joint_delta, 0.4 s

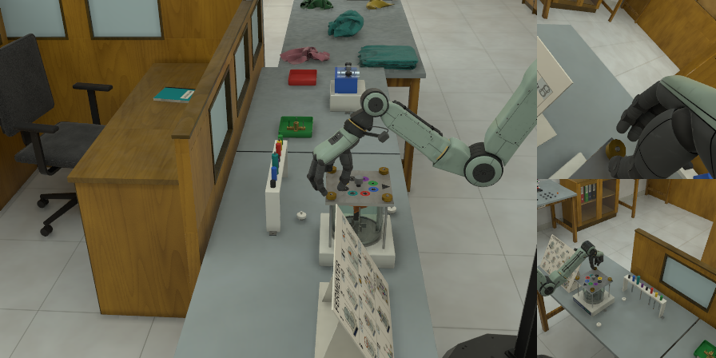R joints 35 19 107 16 -91 -22, 588 -263 254, 0 0 -100, 99 -14 0, 32, tips 20 31 149, 31 82 150, 8 82 150, -13 48 79. Torso joints 757. Base. Camera 1325 1107 1151, -32 -81 -49, -92 39 -3

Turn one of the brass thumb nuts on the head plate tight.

R497494470498535493499t500501500i500499501m500500501r500500500 B500500500
